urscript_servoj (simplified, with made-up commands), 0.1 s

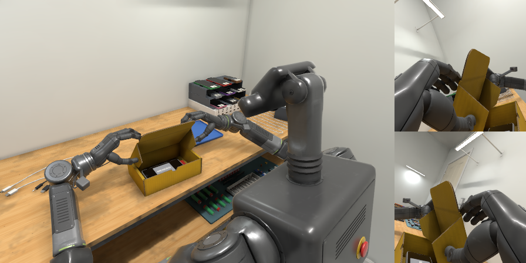R joints 59 42 -33 103 135 -41 -50, 526 -60 968, 8 89 -44, 24 41 88, 53, tips 16 13 124, 21 82 125, 4 81 125, -12 82 122, -28 83 109. L joints 63 38 -24 81 141 -72 -55, 546 142 968, -10 -89 -44, -15 45 -88, 53, tips 15 -13 124, 21 -82 125, 4 -81 126, -13 -81 122, -27 -84 109. Torso joints 134. Base. Camera -66 422 1384, 67 -58 -47, -65 -76 3
right: servoj([1.0343, 0.7289, -0.5714, 1.7987, 2.3552, -0.7205, -0.8773])
right: rq_move(113)
right: set_thumb([0.016, 0.013, 0.124])
right: set_index([0.021, 0.082, 0.125])
right: set_middle([0.004, 0.081, 0.125])
right: set_ring([-0.012, 0.082, 0.122])
right: set_little([-0.028, 0.083, 0.109])
left: servoj([1.0978, 0.6559, -0.4146, 1.4179, 2.4694, -1.2571, -0.9586])
left: rq_move(113)
left: set_thumb([0.015, -0.013, 0.124])
left: set_index([0.021, -0.082, 0.125])
left: set_middle([0.004, -0.081, 0.126])
left: set_ring([-0.013, -0.081, 0.122])
left: set_little([-0.027, -0.084, 0.109])
set_torso([0.134])
set_base([0.000, 0.000, 0.0000])

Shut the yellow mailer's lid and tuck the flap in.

right: servoj([0.9531, 0.6992, -0.5115, 1.8228, 2.3430, -0.7706, -1.0611])
right: rq_move(118)
right: set_thumb([0.016, 0.014, 0.124])
right: set_index([0.021, 0.079, 0.125])
left: servoj([1.0283, 0.6431, -0.3624, 1.4524, 2.4647, -1.2915, -1.1279])
left: rq_move(115)
left: set_index([0.021, -0.080, 0.125])
